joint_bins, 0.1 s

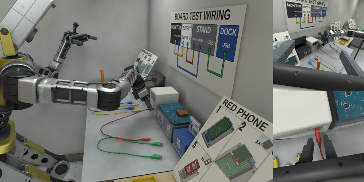R joints 81 32 -81 83 -122 83 68, 597 -185 59, 42 -13 -90, -30 -95 0, 24. L joints 45 45 15 93 -63 91 -40, 444 298 359, 34 -94 -7, -93 -33 -13, 110. Torso joints 280. Base. Camera 87 -961 480, 46 82 -34, 87 -49 0

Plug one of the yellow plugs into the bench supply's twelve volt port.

131 124 129 131 129 135 134 68 128 128 128 128 128 128 128 255 128 128 128 128
